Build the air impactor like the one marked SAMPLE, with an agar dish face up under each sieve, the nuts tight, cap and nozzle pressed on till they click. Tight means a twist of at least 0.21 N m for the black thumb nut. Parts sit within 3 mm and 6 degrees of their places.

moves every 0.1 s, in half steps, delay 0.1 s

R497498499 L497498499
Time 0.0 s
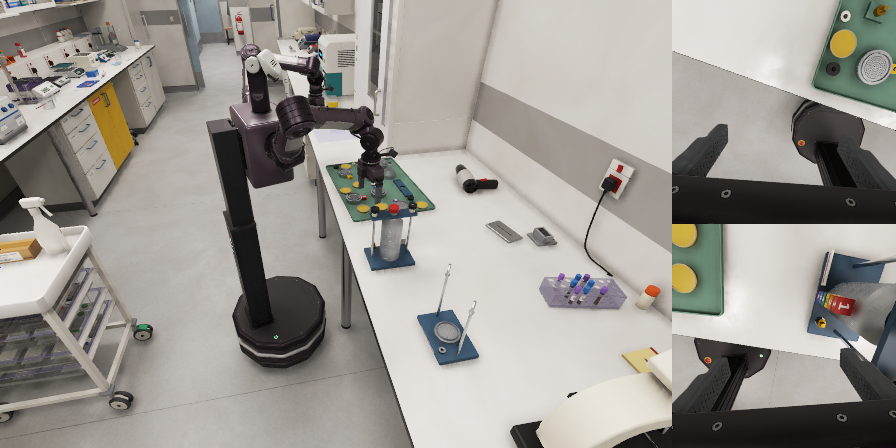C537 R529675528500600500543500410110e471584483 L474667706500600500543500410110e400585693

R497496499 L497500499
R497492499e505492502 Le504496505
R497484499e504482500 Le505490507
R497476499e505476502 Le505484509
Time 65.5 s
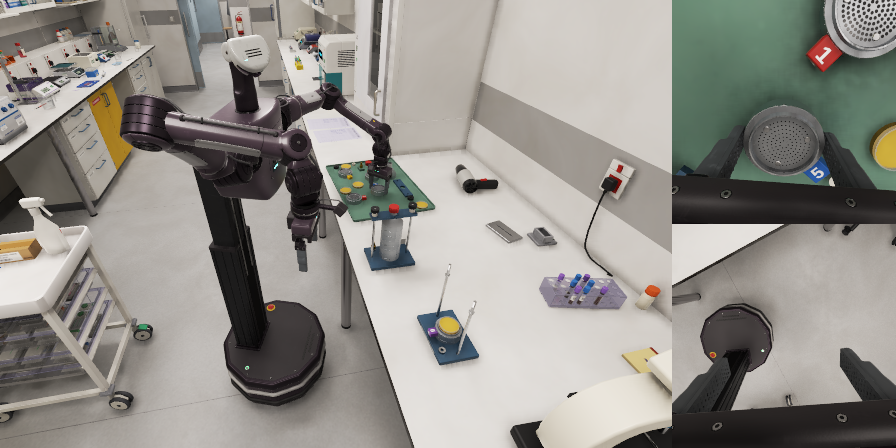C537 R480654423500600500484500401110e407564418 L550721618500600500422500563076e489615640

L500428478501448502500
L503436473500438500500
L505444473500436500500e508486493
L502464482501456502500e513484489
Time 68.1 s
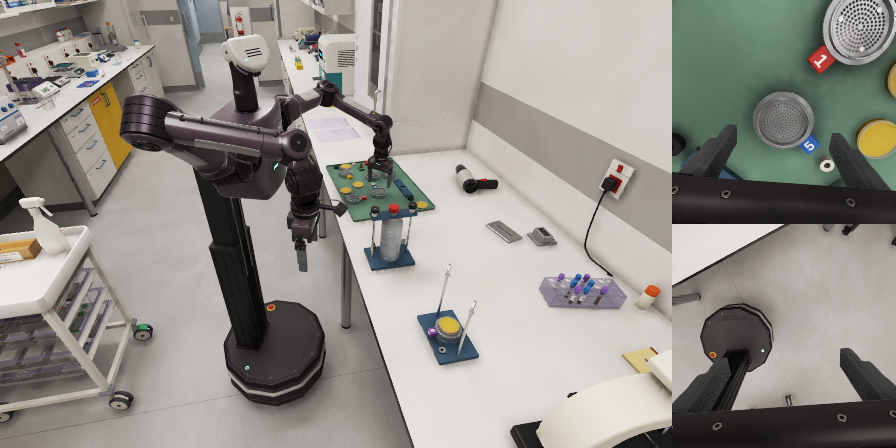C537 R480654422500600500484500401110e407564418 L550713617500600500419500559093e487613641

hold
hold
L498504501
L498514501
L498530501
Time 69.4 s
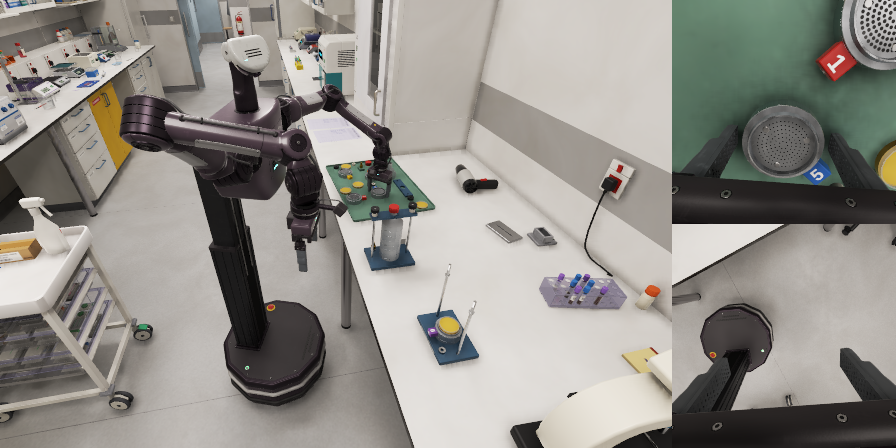C537 R480654422500600500484500401110e407564418 L550727617499600500419500558076e491617638

hold
hold
L497496499501500497493
L497486499
L497474499500500500500
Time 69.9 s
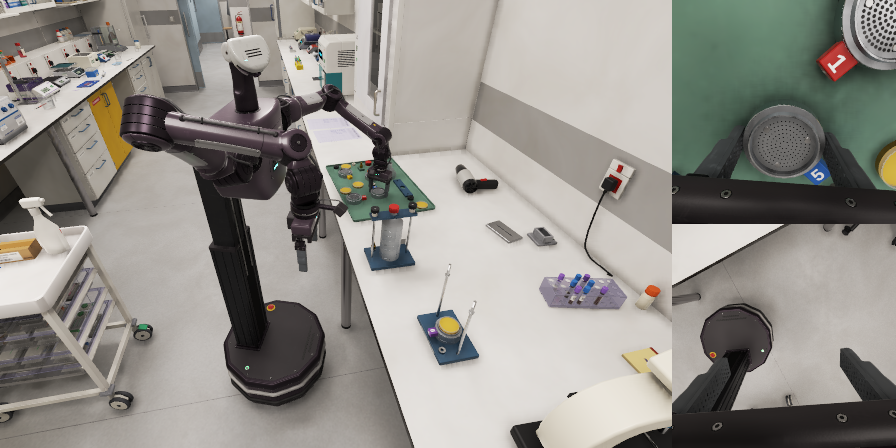C537 R480654422500600500484500401110e407564418 L550726617501600500419500558076e491616639

L497454499
L499436496500492500500
L501426487500470500500
L503426480500450500500
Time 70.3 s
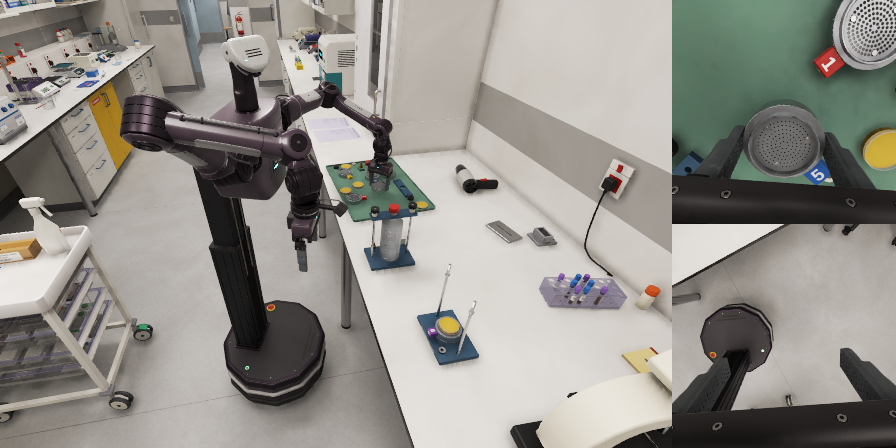C537 R480654423500600500484500401110e407564418 L551714616501600500413500550076e488613641

L503434475500440500500
L505442473501438502500
L504448471501438502500e515486488
L506448470500436500500e516478485
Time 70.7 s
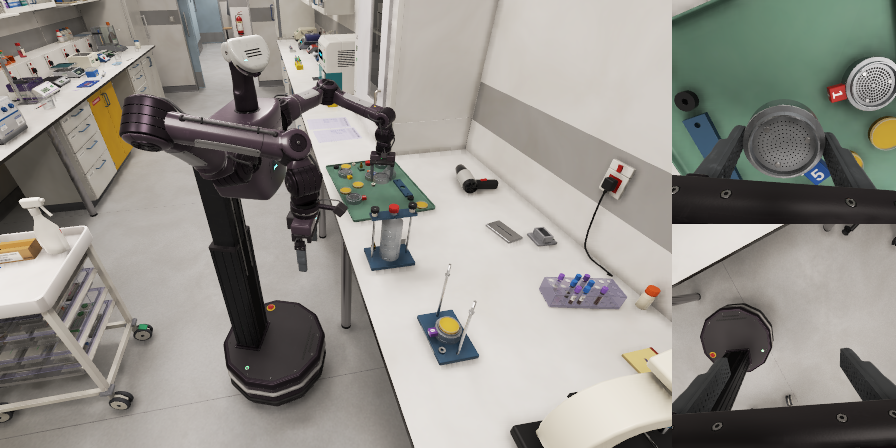C537 R480654422500600500484500401110e407564418 L552701610500600501400500505076e488610640

L506448470500436500500e515464484
L504448471498436501500e514462482
L504446471500436500500e516462479
L504448471500436500500e514466480
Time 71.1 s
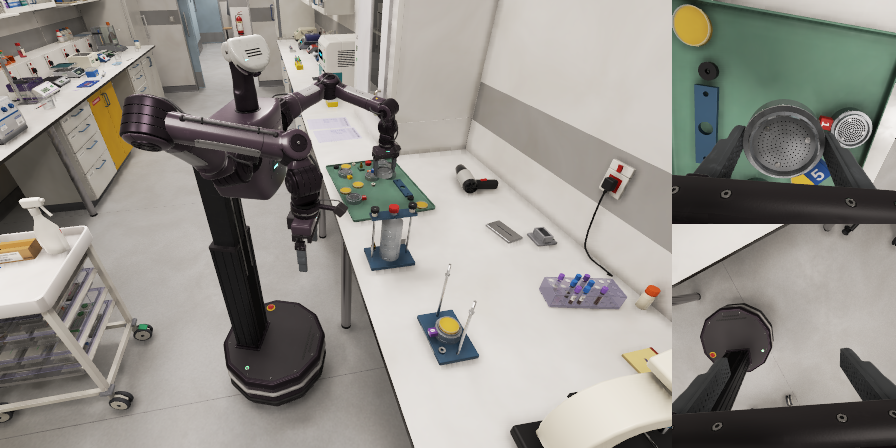C537 R480654422500600500484500401110e407564418 L553691604500600500407500463076e490604638

L505448468500436500500e515466477
L505448468500436500500e514462475
L506448470500436500500e513460473
L504450471500436500500e511460472
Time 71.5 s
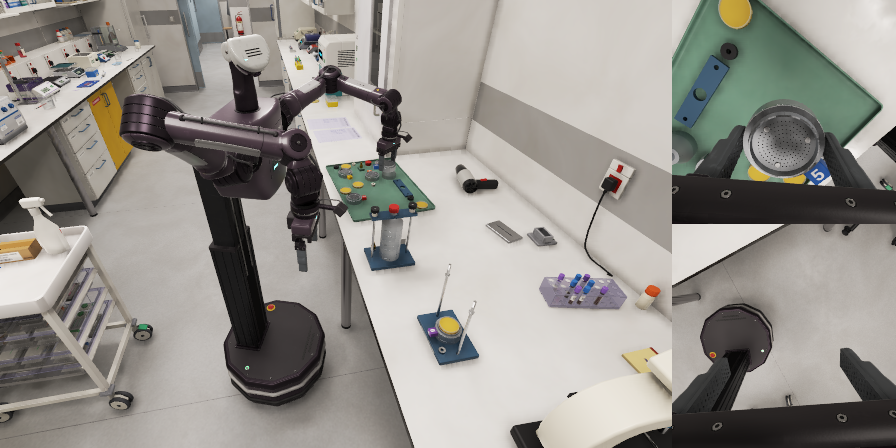C537 R480654422500600500484500401110e407564418 L555680597500600500436500423076e492596634

L504448471500436500500e511466472
L504448471500438500500e508462471
L506448470498446501500e508454465
L506448472500458500500e506458466
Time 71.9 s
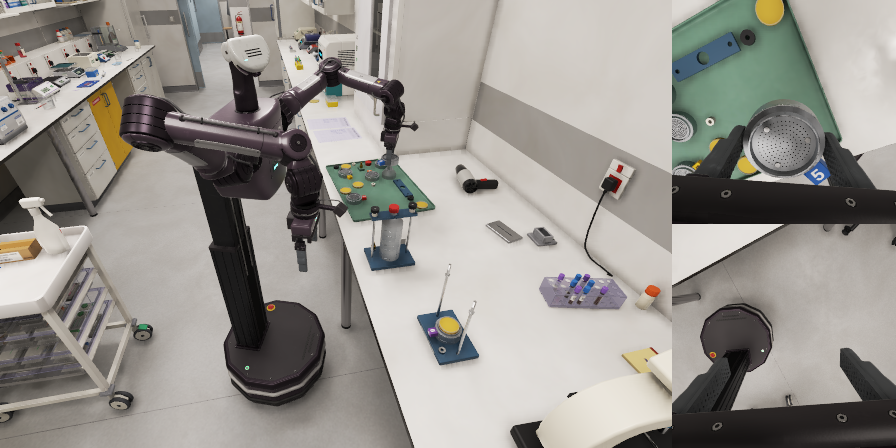C537 R480654422500600500484500401110e407564418 L557667590500600500482500402076e494585627

L502458478500474500500e506472472
L501472485e506482481
L500486494500498500500e504490488
hold
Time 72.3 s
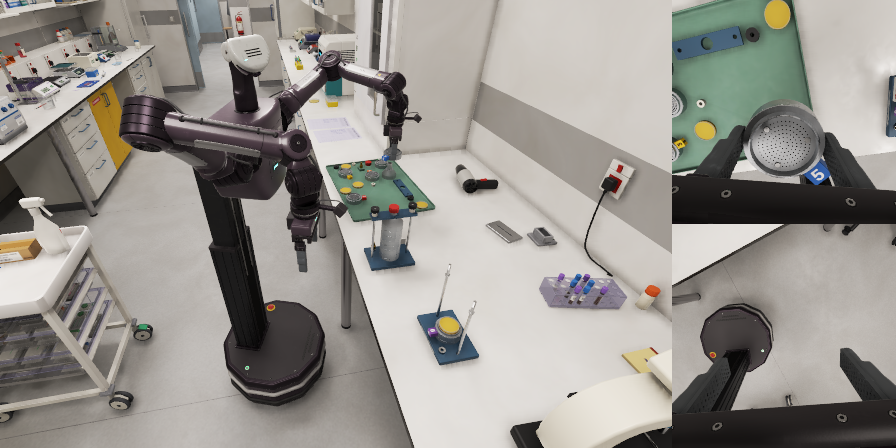C537 R480654422500600500484500401110e407564418 L558661586500600500494500400076e494581623

hold
hold
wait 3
L497500503
hold
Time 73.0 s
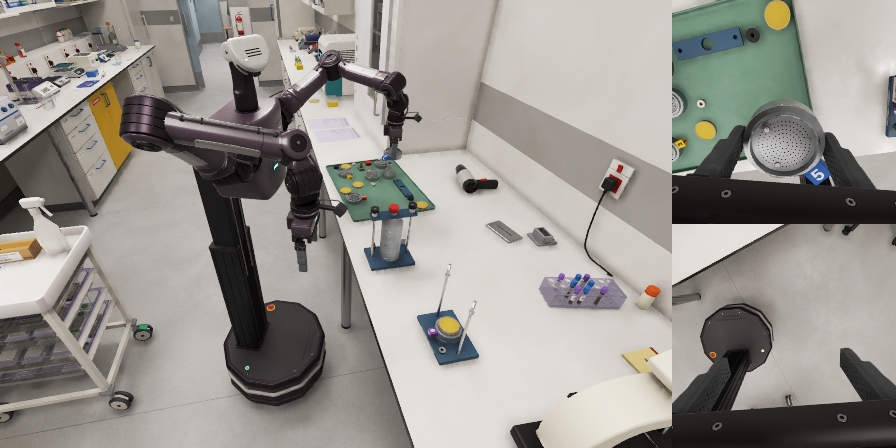C537 R480654422500600500484500401110e407564418 L558661586500600500494500400076e494581623

hold
hold
B502498497
B506492488
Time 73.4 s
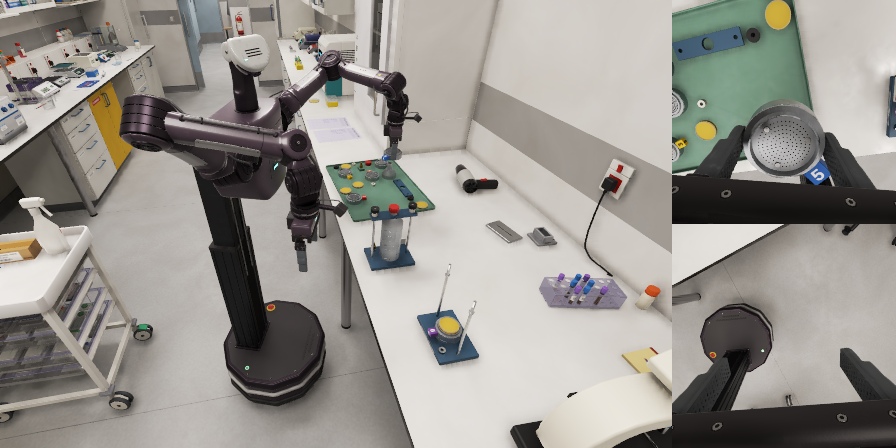C537 R480654422500600500484500401110e406564417 L558661587500600500494500400076e495581623

B512483474
B518474461
B524467449
B528460440
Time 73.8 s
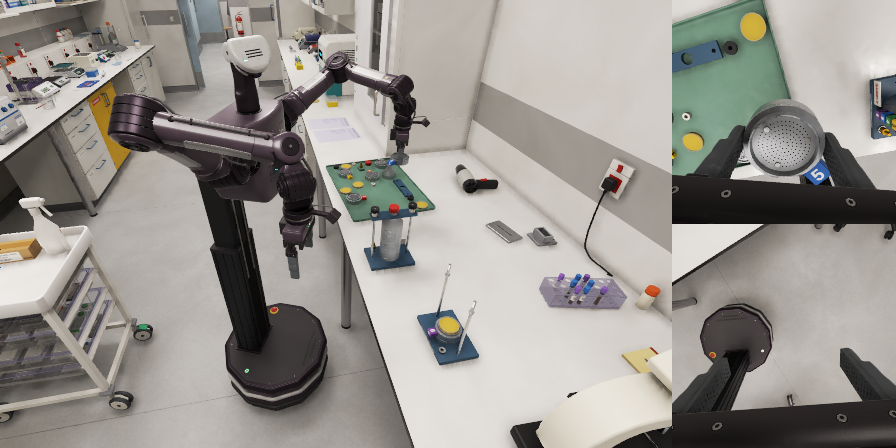C537 R475654409500600500475500403110e400564407 L567661565500600500485500401076e510581601

B531455433
B533452428
B533451426
B533451427
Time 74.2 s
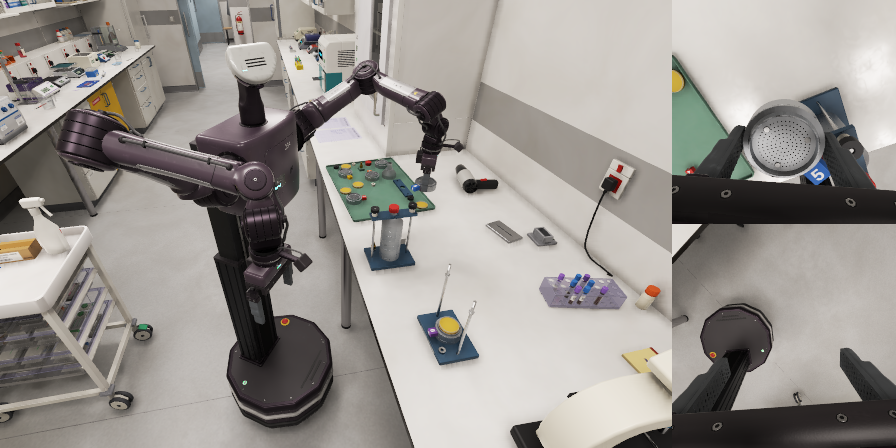C537 R461654379499600500458500409110e388564395 L580661516500600501467500406076e528581569

B531454431
B529458436
B526463444
B521470454
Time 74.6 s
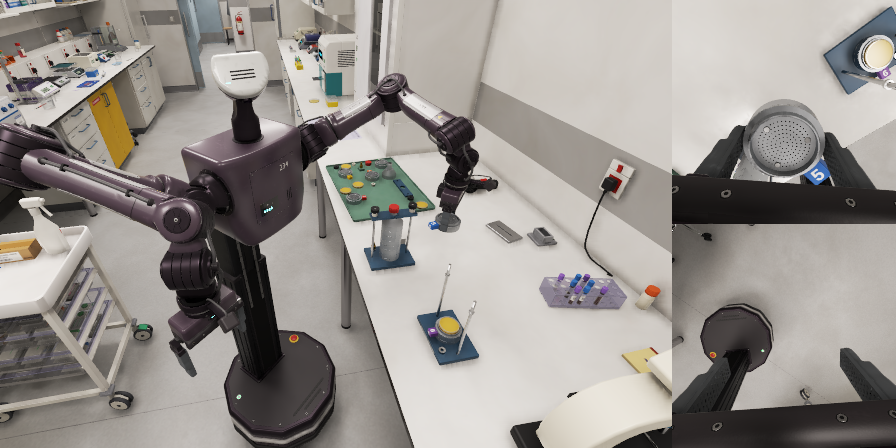C537 R437654350500600501440500420110e370564381 L583661458500600501448501415076e544581522

B516478466
B510487479
hold
hold
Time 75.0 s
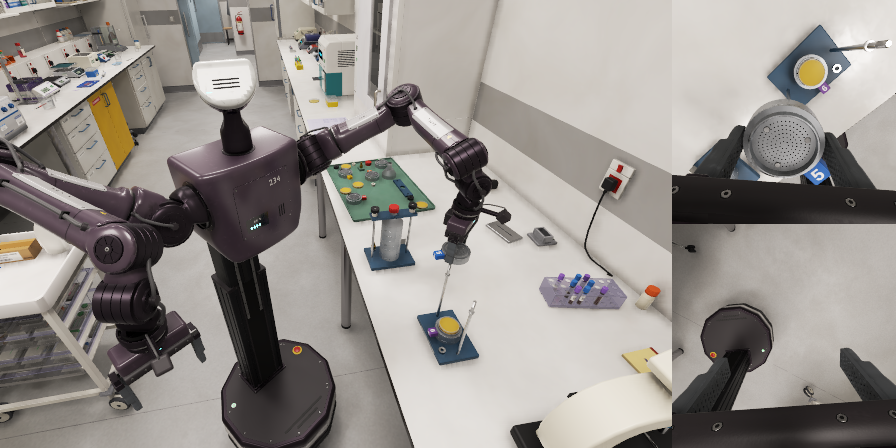C537 R422655336500600501431501428110e359564376 L579661428500600501438501421076e548581496

hold
hold
L495498493500500500500
hold
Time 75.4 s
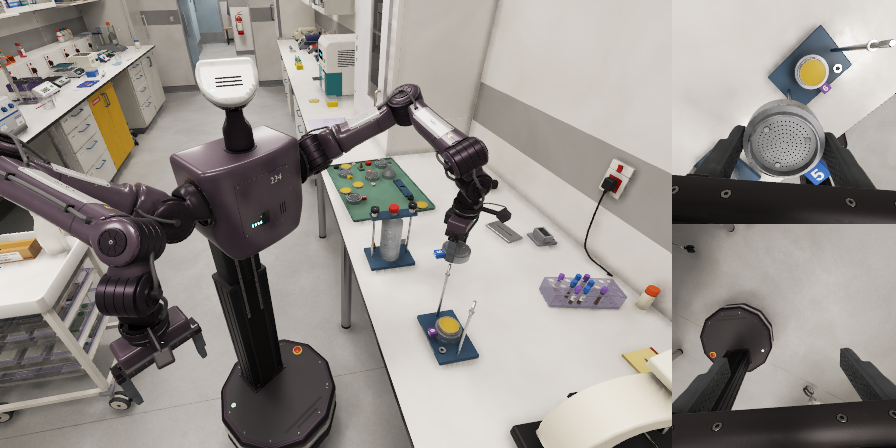C537 R423654339500600500431500427110e360564375 L580661431500600500439500421076e548581496

hold
hold
hold
L500498506
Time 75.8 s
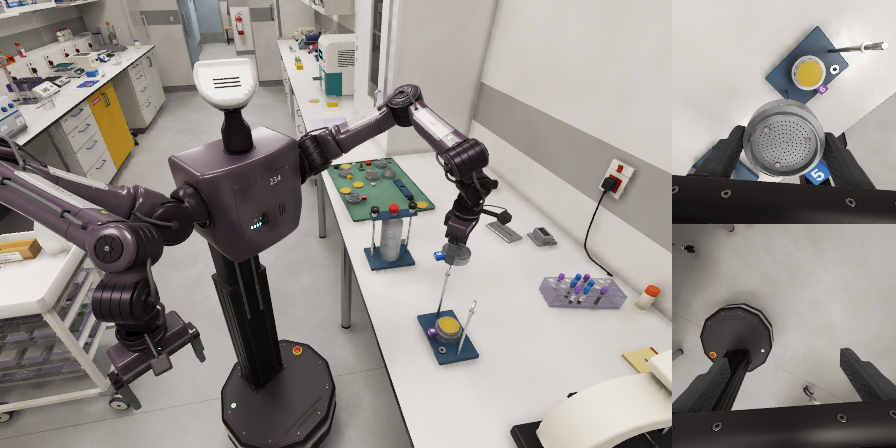C537 R423654337500600501431500427110e359564375 L579661429500600500439500421076e548581496

L500498500
L498500490
L499500475
L500504455
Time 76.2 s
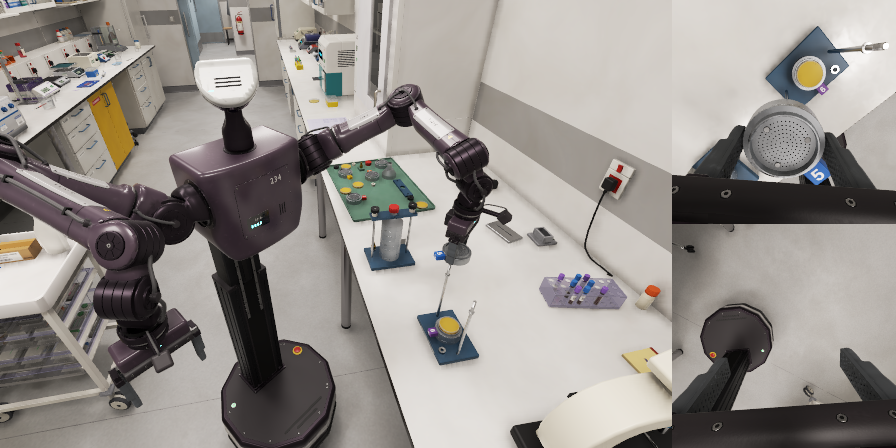C537 R423654338500600500431500427110e359564375 L580661429500600500439500421076e548581495

L501512440
L502526437
L502544448
L499564470
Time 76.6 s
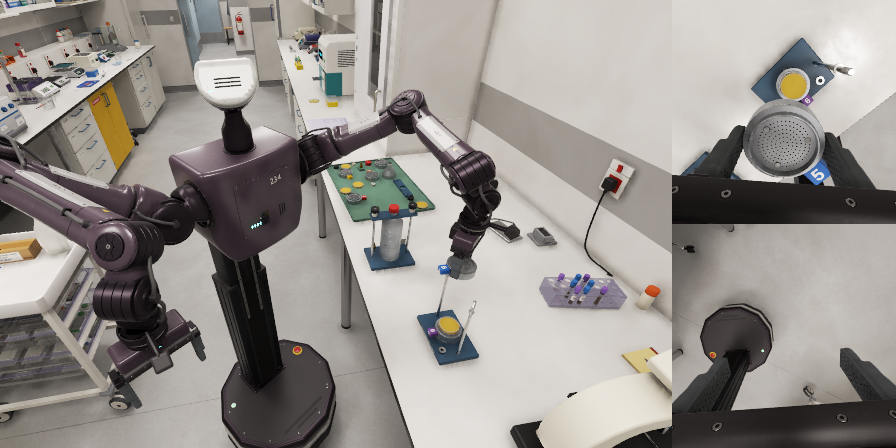C537 R423654337500600500431500427110e359564375 L580666415500600501439500421076e548584480

L500578489e511534479
L501590502e512540487
L500598504e517558489
L498602505e517566489
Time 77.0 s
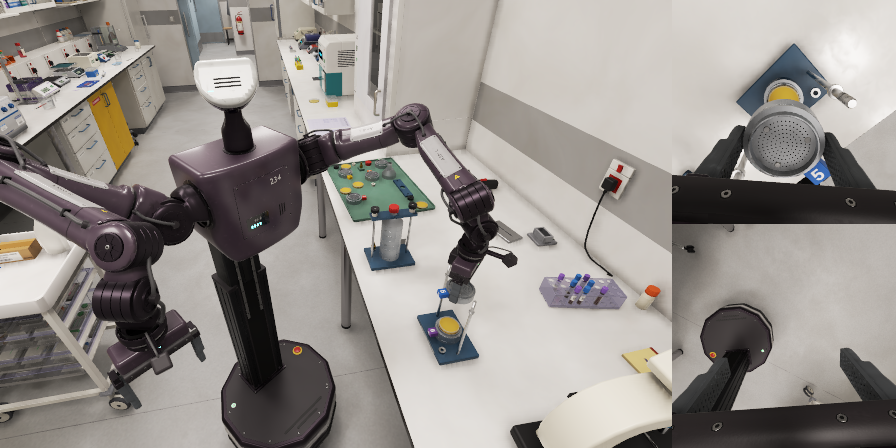C537 R423654338500600500431500427110e359564375 L581684412500600501439500421076e552593477

L499596503e514566486
L499580503e510558492
L499560503
L499538503
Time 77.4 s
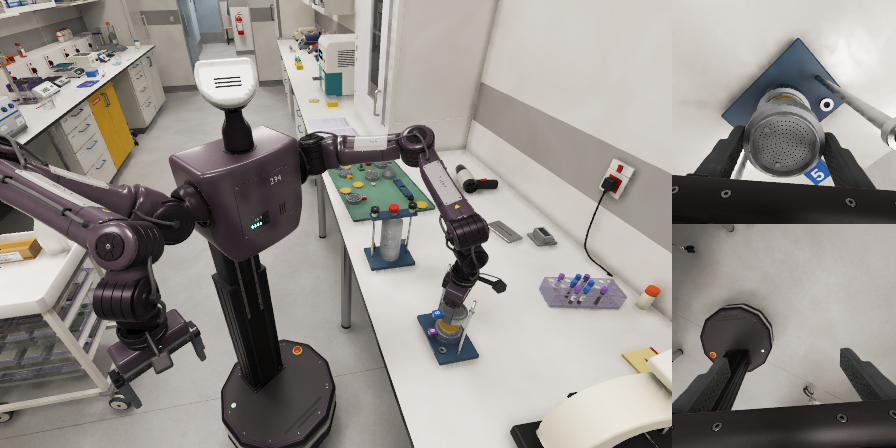C537 R423654337500600500431500427110e359564375 L581704412500600500439500421076e554605475

L497520503
L497508503
hold
hold
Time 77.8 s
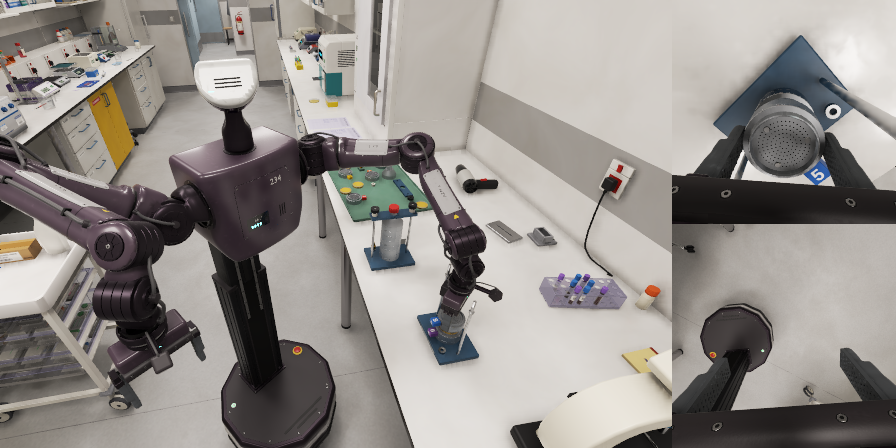C537 R423654338500600500431500427110e359564376 L581709412500600500439500421076e554607475

L499506503
L499514503500502500500
L499518503
L499520503
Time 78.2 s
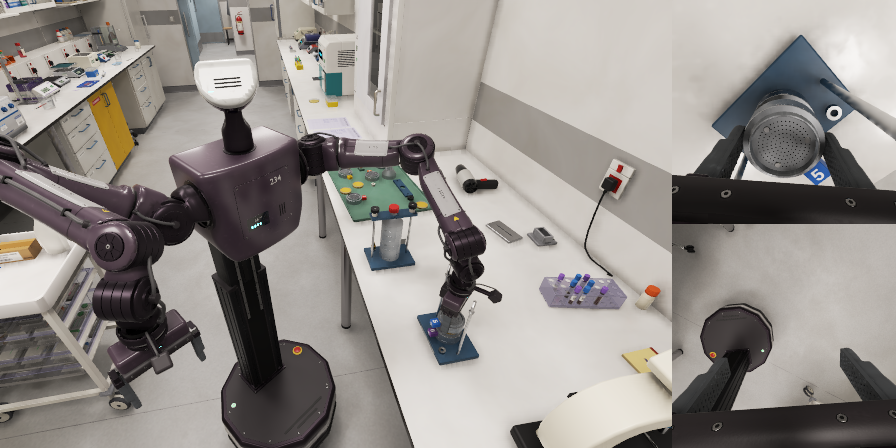C537 R423654338500600500431500427110e359564375 L581711412500600500438500421076e554609474

L499520503
L499518503
hold
L499500503
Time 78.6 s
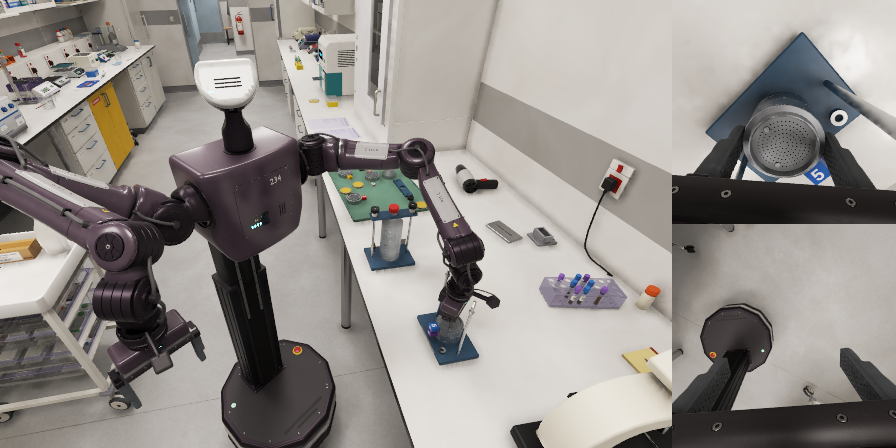C537 R423654338500600500431500427110e359564375 L581715412500600500438500421076e554611473

hold
hold
L499502503500500500512
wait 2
L499500503
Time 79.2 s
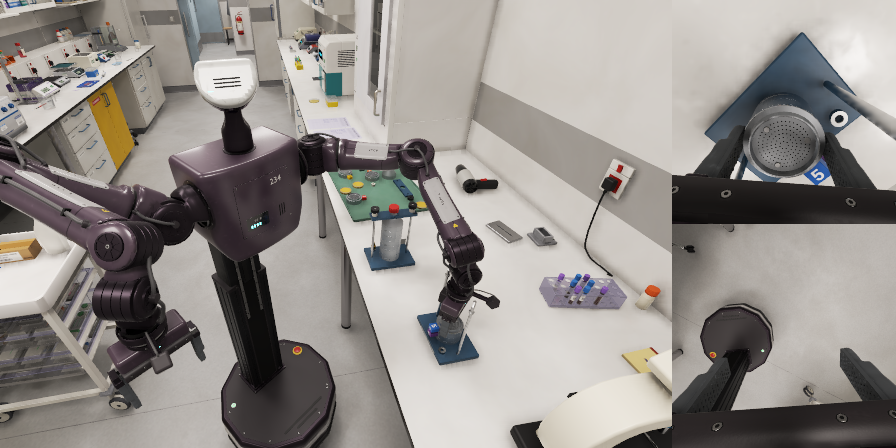C537 R423654338500600500431500427110e359564375 L580716412500600500438500421088e554611473

L499492503
L499482503
L499464503
L499440503
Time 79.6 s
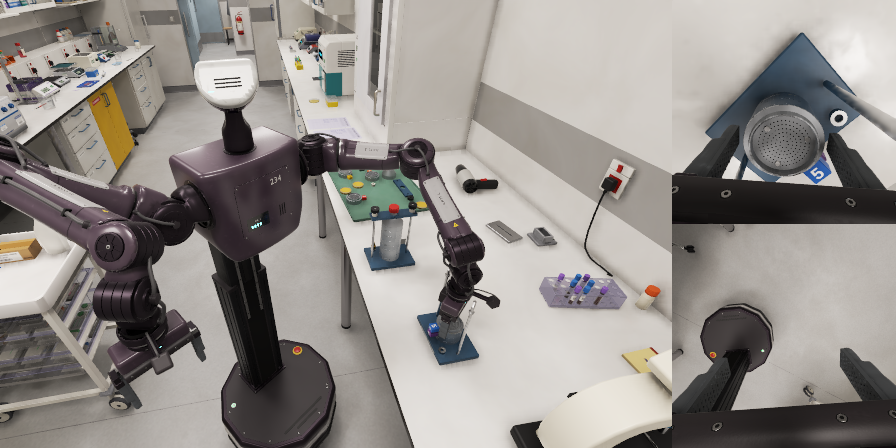C537 R423654337500600500431500427110e359564375 L581714412500600500438500421088e554610473

L499420503e497458510
L498404501e495452508
L499396503e492450507
L499392503e490450506
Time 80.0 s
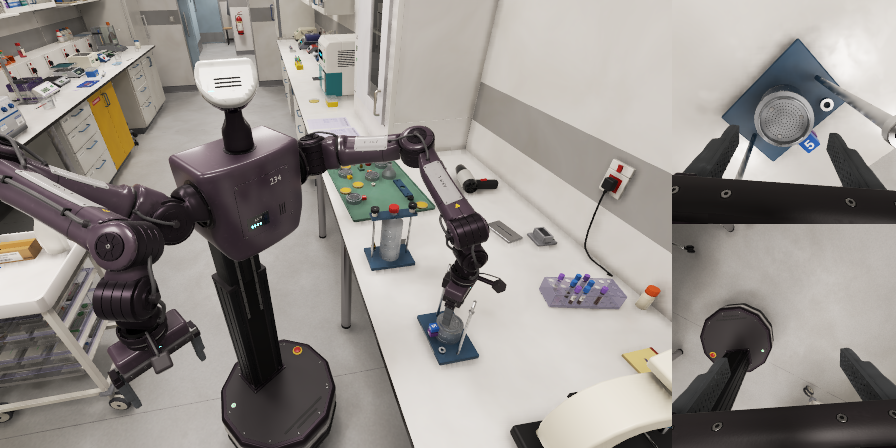C537 R423654338500600500431500427110e359564375 L581698412500600500438500421088e554602477

L497394503e487452501
L497398503e481444496
L496412512e482448503
L495428527e483452517
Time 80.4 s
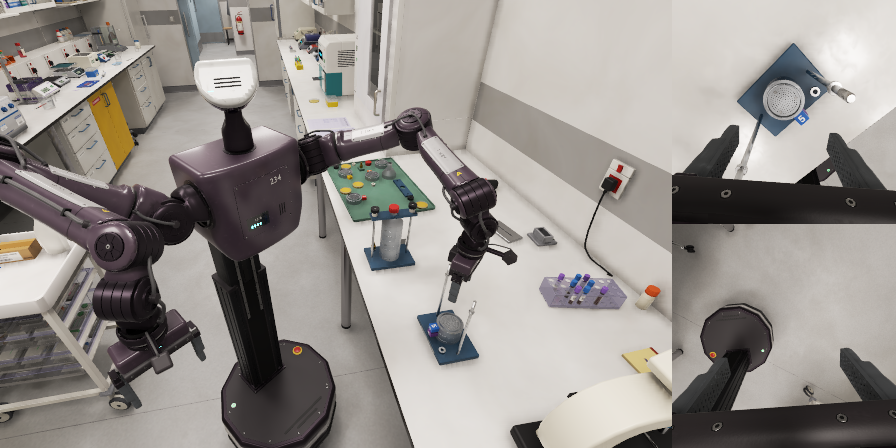C537 R423654338500600500431500427110e359564375 L580672412500600500438500421088e550587480

L494448547e486462537
L492468563e493478554
L492484563
L494494545
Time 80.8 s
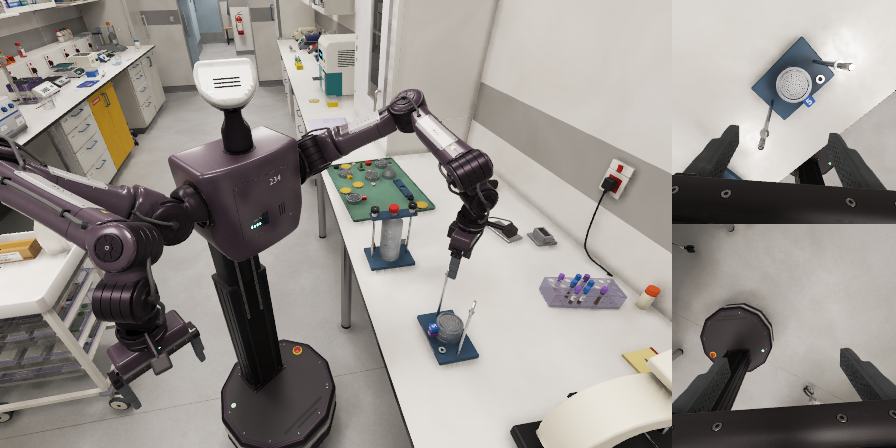C537 R423654337500600501431500427110e359564375 L579662423500600500438500421088e548581492

L496498523
L498500507
hold
hold
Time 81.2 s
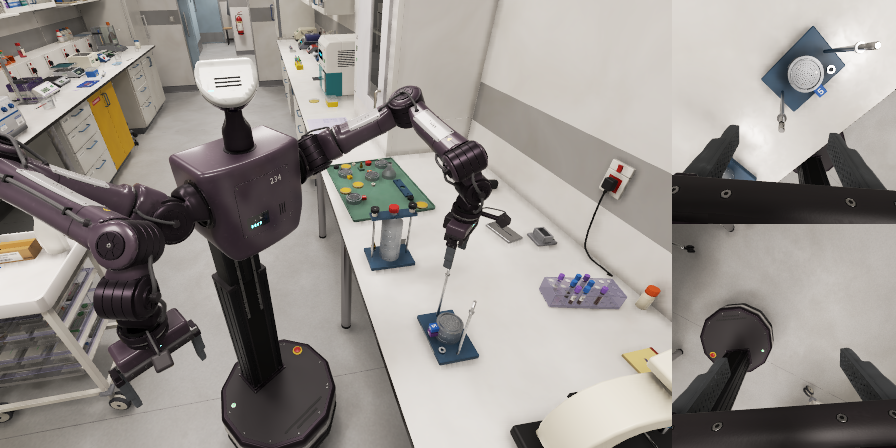C537 R423654338500600500431500427110e360564375 L579662427500600500438500421088e548581494

L497498503
hold
hold
L500498504
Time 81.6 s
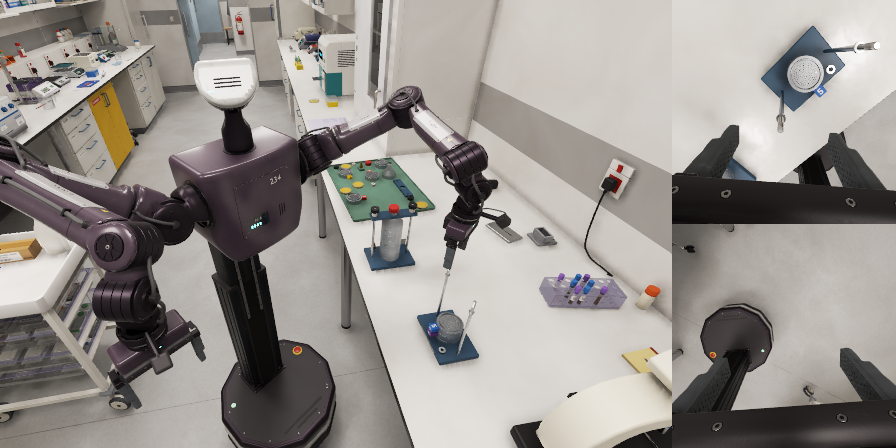C537 R423654338500600500431500427110e359564375 L578662427500600500438500421088e548581494

L500498504
hold
hold
hold
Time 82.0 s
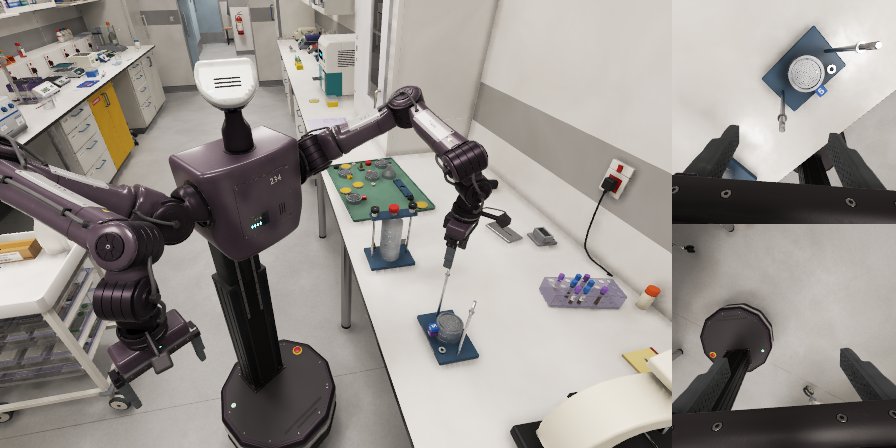C537 R423654338500600500431500427110e359564375 L579662427500600500438500421088e548581494

B498503503
B492510513
B483521526
B474531538
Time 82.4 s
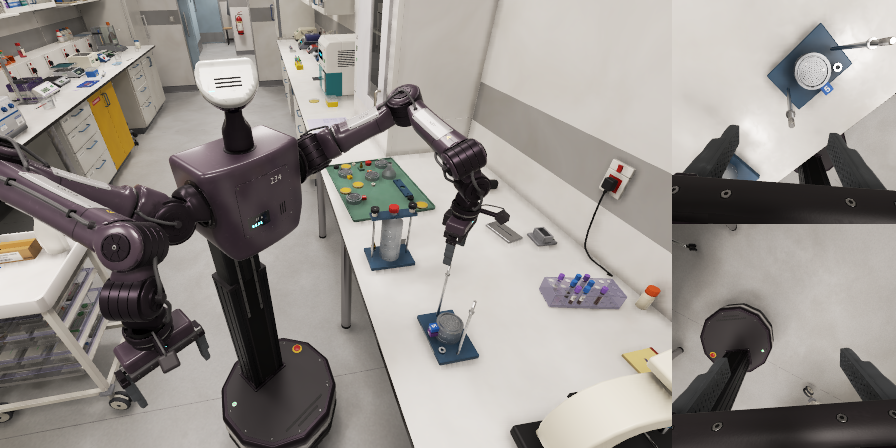C537 R428655341500600501434501425110e363564379 L580662437500600501441501419088e547581505

B468539547
B463544554
B461546556
B463544555
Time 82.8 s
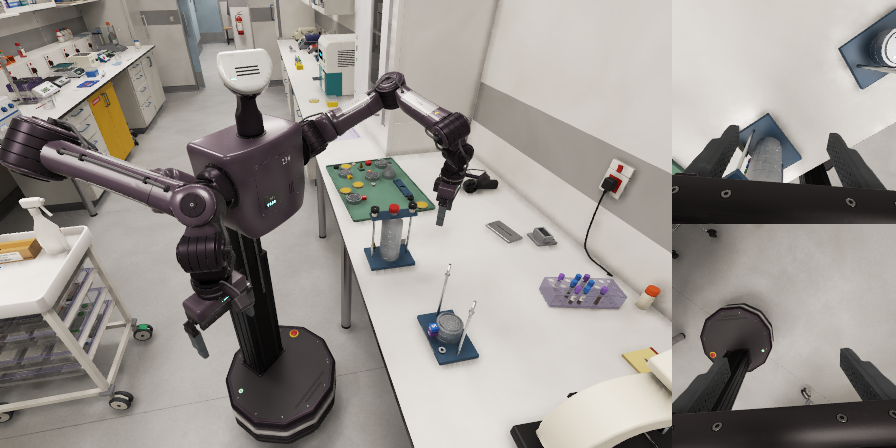C537 R446654366500600500445500417110e374564389 L583662482500600500453500412088e542582537

B467539550
B473532541
B480524530
B489514517
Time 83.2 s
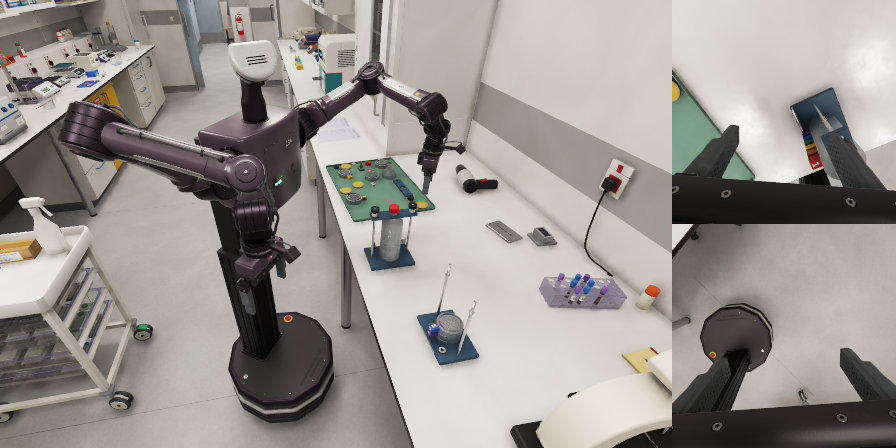C537 R460654392500600500458500409110e388564406 L579662527500600500467500406088e529581579

hold
hold
hold
hold
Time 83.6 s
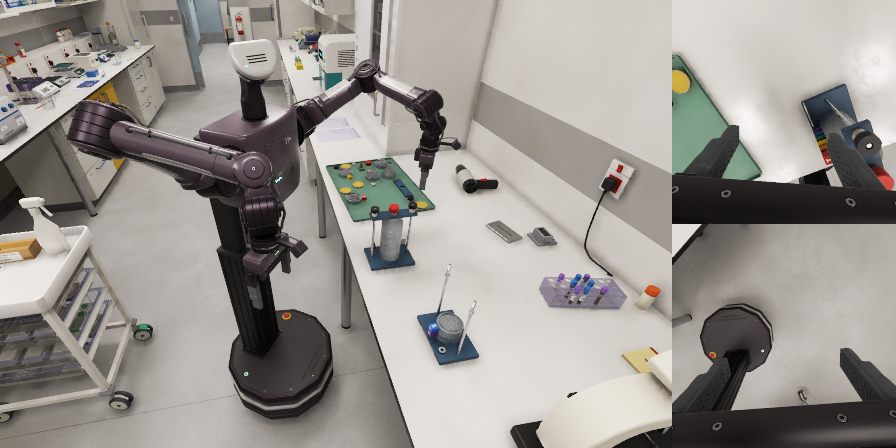C537 R462655392499600501459500409110e389564407 L579662528500600500467500405088e528581581

hold
hold
hold
hold
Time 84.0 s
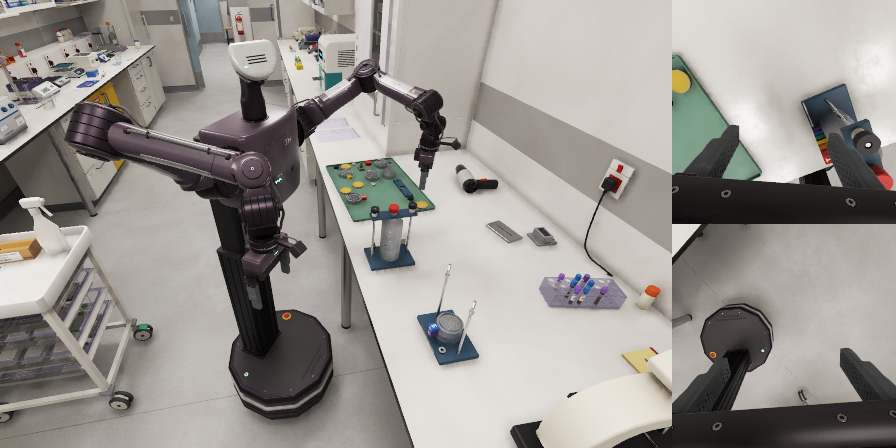C537 R461654393500600500459500409110e389564407 L578662529500600500468500405088e528581582

hold
hold
L499506509
L502514523500502500500
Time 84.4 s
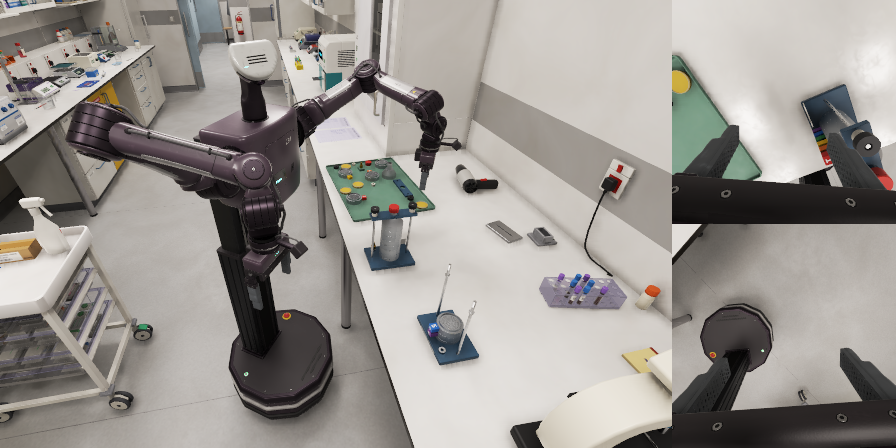C537 R461654392500600500459500409110e389564407 L579662529500600500468500405088e528582582

L507528542500512500500
L516542558500522500500
L521556571500538500500
L524564579499552498479
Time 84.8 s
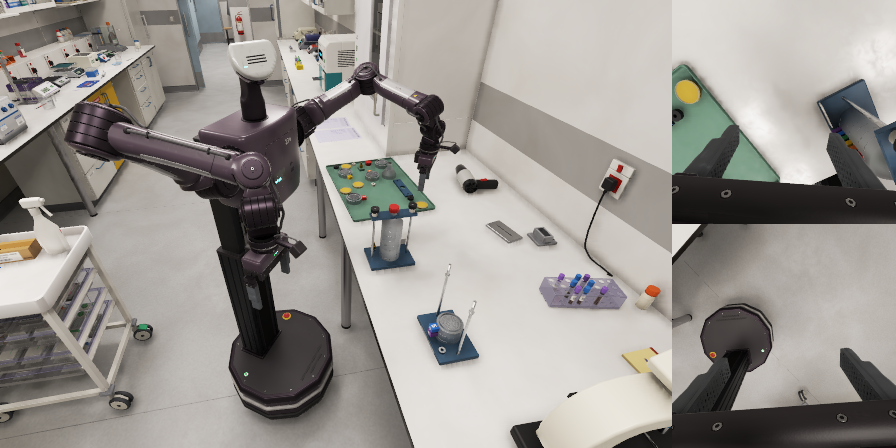C537 R461654393500600500459500409110e389564407 L582671541499600500451500413088e527586588

L525564582499556498500
L523564583500558500500e501540525
L523566583500560500500e504554526
L525566582499560498500e503558525
